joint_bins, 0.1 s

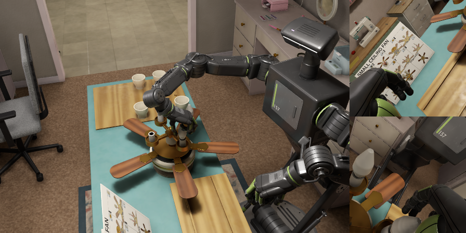R joints 100 20 -97 57 131 -115 -123, 472 -141 270, 0 1 -100, -97 23 0, 41, tips 15 18 124, 23 74 125, 6 75 125, -10 40 66, -21 39 59. L joints 118 77 -92 102 107 -76 -6, 433 346 367, 0 -1 -100, -82 57 0, 48, tips 15 -15 124, 24 -78 125, 6 -79 126, -9 -40 66, -22 -39 60. Torso joints 460. Base. Camera 916 843 1220, -30 -72 -63, -91 41 -4

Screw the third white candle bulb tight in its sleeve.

140 118 103 129 132 128 89 111 128 128 128 128 128 128 128 128 128 128 128 128 128 128 128 128 128 128 128 128 127 128 129 128 128 128 128 128 128 128 128 128 128 128 128 128 128 128 127 128 128 128
